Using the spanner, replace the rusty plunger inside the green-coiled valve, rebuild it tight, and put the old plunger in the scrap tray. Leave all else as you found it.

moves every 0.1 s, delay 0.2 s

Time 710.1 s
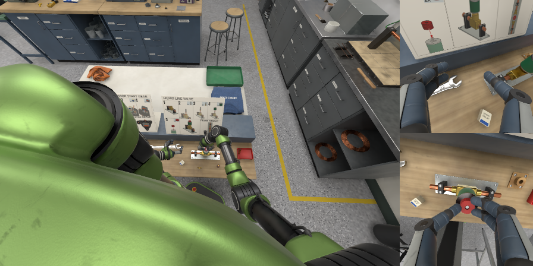C564 R510718327501600500599499510016t500483643i512516646m488516645e546645246 L458717334538558572589500454065t500542645i512459647m488460646e476647248 E529563

R501499500501560501500
R501499500501558500500
R500498500502543501500
R500498500502524501500
hold
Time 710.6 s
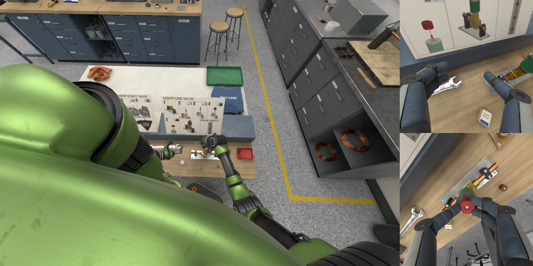C564 R511718327501600499572499430016t500483644i512516646m488516646e548649234 L458717334538558572589500454065t500542645i512459647m488460646e476647248 E529563

hold
hold
hold
Rt500515494i500487495m500487495
Rt500501500i500499500m500499500
Rt500499500i500501500m500501500
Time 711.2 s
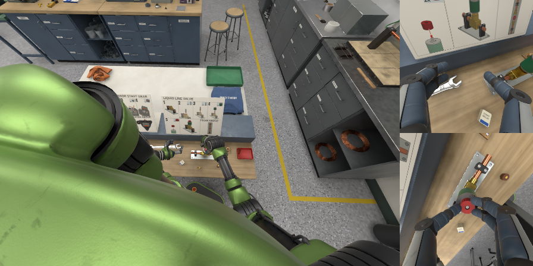C564 R510718327500600500556500417017t500483644i512516646m488516646e548649232 L458717334538558572589500454065t500542645i512459647m488460646e476647248 E529563

Rt500497500i500502500m500502500
Rt500497499i500502499m500503499
R500500499t500492500i500508499m500508499
Rt500492501i500509500m500510500
hold
Rm500504501
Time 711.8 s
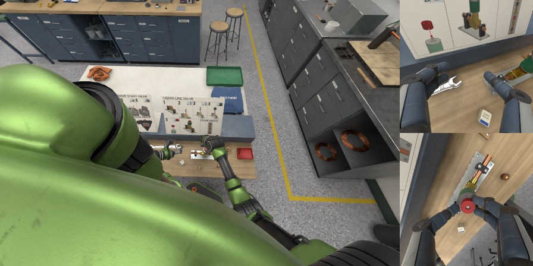C564 R510718328500600501556501417026t500478644i512521646m488521646e548649232 L458717334538558572589500454065t500542645i512459647m488460646e476647248 E529563

Rt500498501m500500501
R501493498i500500501
R503479497501498499500m500499500
R508472496504494499500t500492500i500508500m500508500
R513477495508489498500t500490500i500510500m500510500
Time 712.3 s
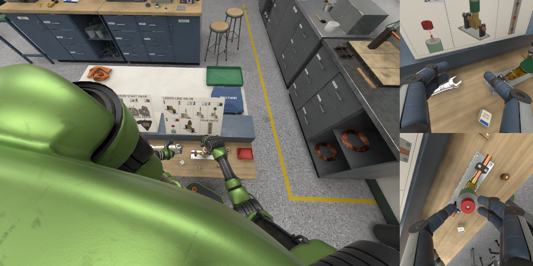C564 R510717328500600501556501417040t500471645i512528646m488528647e548649232 L458717334538558572589500454065t500542645i512459647m488460646e476647248 E529563

R518487493512484497500
R521495493513482497500
R523498493514481497500
R523500493514481497500
R523500493514481497500
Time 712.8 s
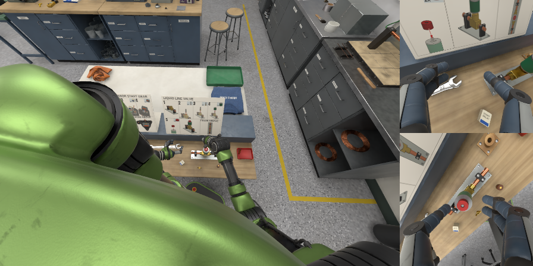C564 R516710326502599512568508428059t500461645i512537647m488537647e551650224 L458717334538558572589500454065t500542645i512459647m488460646e476647248 E529563

R522500493514481497500
R522500493514481497500
R522500493514481497500
R523500493515480497500
R523500494515480497500
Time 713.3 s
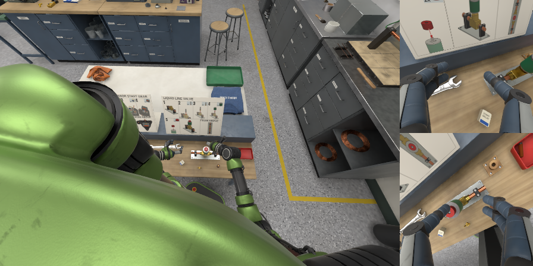C564 R525710324500595532586517452060t500461645i512538647m488538647e554651213 L458717334538558572589500454065t500542645i512459647m488460646e476647248 E529563

R523499494515481497500
R522500494514481497500
R522500494514481497500
R523500494514481497500
R523500494514481497500
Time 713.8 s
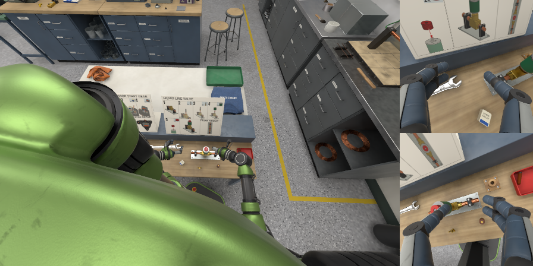C564 R535710322492586550596520481060t500461645i512538647m488538647e553651206 L458717334538558572589500454065t500542645i512459647m488460646e476647248 E529563

R523500494514481497500
R523500495514481497500
R523501495514481497500
R523500495514481497500
R523500495514481497500
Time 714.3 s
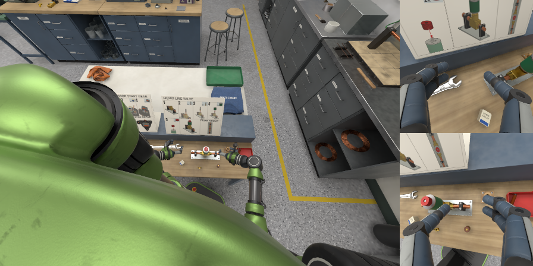C564 R544710320479575562598516513060t500461645i512538647m488538647e551651207 L458717334538558572589500454065t500542645i512459647m488460646e476647248 E529563

R523500494514481496500
R523501494514481496500
R520500495512483497500
R517500496510486498500
R511500497507490498500
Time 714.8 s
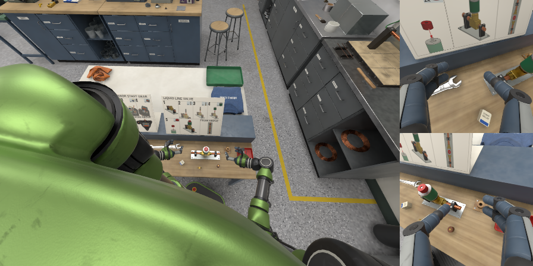C564 R553710318464563569591506542060t500461645i512538647m488538647e553651213 L458717334538558572589500454065t500542645i512459647m488460646e476647248 E529563

R506499498
hold
hold
hold
hold
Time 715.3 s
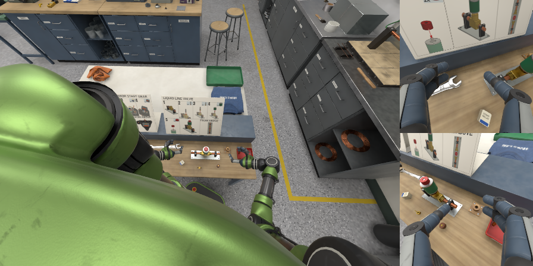C564 R558710317456557569584500554060t500461645i512538647m488538647e555651218 L458717334538558572589500454065t500542645i512459647m488460646e476647248 E529563

hold
R499500500
R499501500
hold
R499500499
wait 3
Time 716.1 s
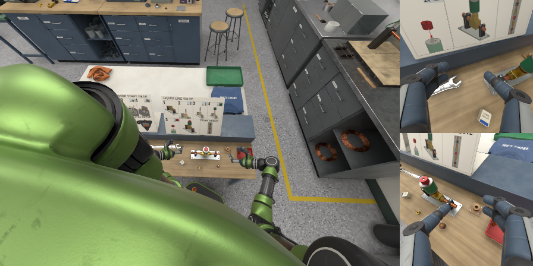C564 R558710318456557569584499554060t500461645i512538647m488538647e556651218 L458717334538558572589500454065t500542645i512459647m488460646e476647248 E529563

hold
hold
hold
hold
hold
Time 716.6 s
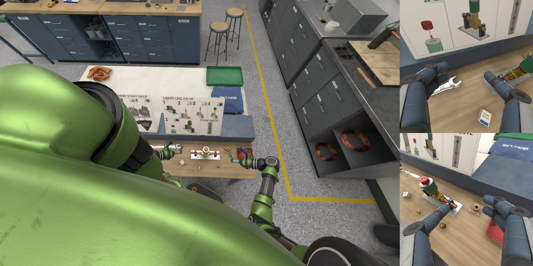C564 R558710317456557569584499554060t500461645i512538647m488538647e556651218 L458717334538558572589500454065t500542645i512459647m488460646e476647248 E529563

done
